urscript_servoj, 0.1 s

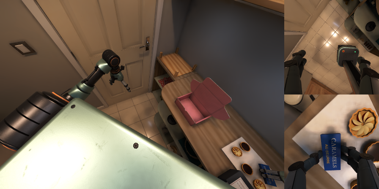R joints 17 50 39 50 -73 -143, 380 -681 29, 0 0 -100, -27 96 0, 42, tips 0 -30 146, 12 29 147, -12 29 147. L joints 5 43 119 49 -115 111, 405 370 217, 0 0 -100, 0 -100 0, 126, tips 0 75 145, 12 -74 147, -12 -74 147. Torso joints 837. Base. Camera 114 32 765, 47 25 -85, 48 -88 0
servoj([0.2934, 0.8646, 0.6880, 0.8709, -1.2678, -2.5031]) # right
rq_move(170) # right
set_thumb([0.000, -0.030, 0.146]) # right
set_index([0.012, 0.029, 0.147]) # right
set_middle([-0.012, 0.029, 0.147]) # right
servoj([0.0878, 0.7479, 2.0707, 0.8490, -2.0082, 1.9401]) # left
rq_move(0) # left
set_thumb([0.000, 0.075, 0.145]) # left
set_index([0.012, -0.074, 0.147]) # left
set_middle([-0.012, -0.074, 0.147]) # left
set_torso([0.837])
set_base([0.000, 0.000, 0.0000])

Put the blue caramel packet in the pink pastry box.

servoj([0.1915, 0.9216, 0.8685, 0.9391, -1.3282, -2.3765]) # right
rq_move(200) # right
set_thumb([0.000, -0.024, 0.144]) # right
set_index([0.012, 0.025, 0.146]) # right
set_middle([-0.012, 0.025, 0.146]) # right
servoj([0.0851, 0.7526, 2.0729, 0.8536, -2.0045, 1.9432]) # left
set_base([0.000, 0.000, 0.0003])
